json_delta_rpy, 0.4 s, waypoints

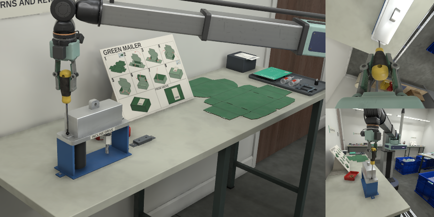R 830 -627 1073, 0 1 -100, -47 88 1, 31. Camera 1678 520 1581, -69 -62 -38, -68 73 5

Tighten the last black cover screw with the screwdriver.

{"arm": {"position": {"x": 2.6, "y": -4.3, "z": -3.1}, "rotation": {"roll": -0.2, "pitch": -0.1, "yaw": -64.7}, "grip": 0.29}}
